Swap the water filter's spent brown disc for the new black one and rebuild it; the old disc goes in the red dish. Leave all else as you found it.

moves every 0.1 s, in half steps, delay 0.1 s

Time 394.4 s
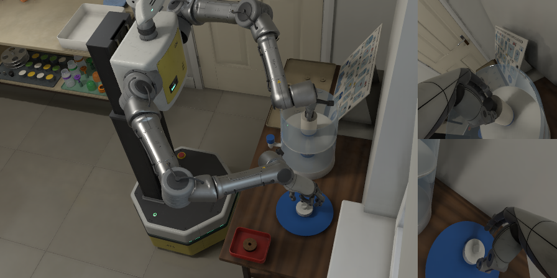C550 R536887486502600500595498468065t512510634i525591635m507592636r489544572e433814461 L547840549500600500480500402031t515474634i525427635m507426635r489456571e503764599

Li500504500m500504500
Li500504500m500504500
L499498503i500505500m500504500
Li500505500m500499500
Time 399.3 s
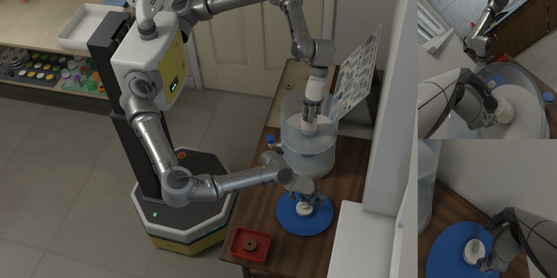C550 R536887486502600500595498468065t512510634i525591635m507592636r489544572e432814461 L548841548500600502522498598044t514479634i526418635m507419635r489457570e528773653

L496496501497434499500e458396470
L497498505498436501500e464422468
L496498506500432500500e484470484
L497500505497430499500
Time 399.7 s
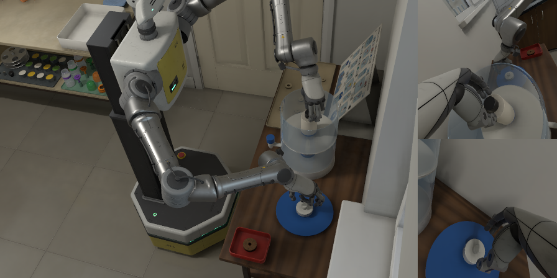C550 R536887486502600500595498468065t512510634i525591635m507592636r489544572e432814461 L547840548500600501472499596044t514479634i526420635m507419635r489457571e520752651

L501498502497424499500
L501498502497410499500e499504458
L497500499500398500500
L497498499501392497500e478488408
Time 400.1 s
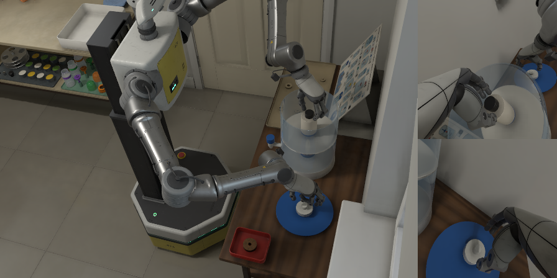C550 R536887486502600500595498468065t512510634i525591635m507592636r489544572e432814461 L548840549499600499419500559044t514479634i526420635m507419635r489457571e520753645

L496498501502390499500
L497498503502390499500e463496390
L499498503502390499500
L497498503504390499500
